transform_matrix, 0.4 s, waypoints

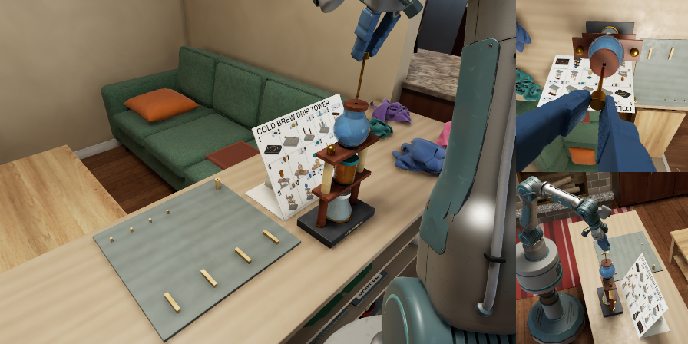R 538 -293 508, 29 -1 -96, 3 100 0, 16. Base. Camera -46 282 713, 73 -39 -56, -47 -88 0
matrix: -0.955 0.033 0.294 0.538 0.032 0.999 -0.008 -0.293 -0.294 0.002 -0.956 0.508; gripper: 0.016
base: 0.000 0.000 0.000

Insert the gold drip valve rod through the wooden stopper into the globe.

matrix: -0.956 0.033 0.293 0.537 0.032 0.999 -0.008 -0.293 -0.293 0.002 -0.956 0.499; gripper: 0.010
